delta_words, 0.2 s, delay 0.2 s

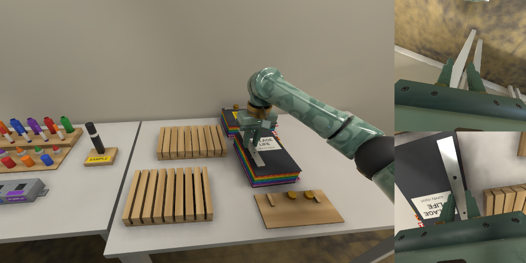R 181 387 443, 0 100 0, -99 0 -13, 21. L -189 675 84, 18 96 24, -97 21 -13, 28. Base. Head -12 37. Camera 1337, 0 61 80, 100 0 0

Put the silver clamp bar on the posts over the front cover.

R left 4 down 10 near 1 tipaway 0 close 21 L right 0 B500500500
